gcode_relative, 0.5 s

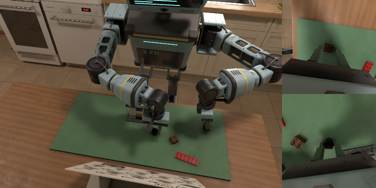R 533 31 31, 0 0 -100, 0 -100 0, 31. L 459 273 54, 2 26 -97, 100 -9 0, 47. Base. Camera 1080 52 843, -68 -11 -72, -17 99 1

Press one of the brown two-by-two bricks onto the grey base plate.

T1 G91 G1 X-2.7 Y-2.6 Z41.8 A0.0 B0.0 C2.0 S16.1
